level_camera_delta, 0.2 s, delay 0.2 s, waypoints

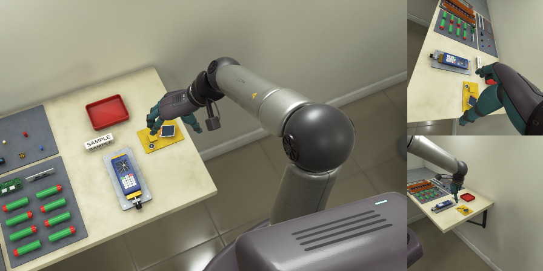R -41 937 554, 1 100 0, -100 1 -2, 96, tips 15 -12 123, 21 106 124, 4 106 125, -13 107 122, -28 104 102. Base. Camera 1089, 3 87 50, 100 -3 0

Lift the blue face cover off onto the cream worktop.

R402515480500471501500 B500501500
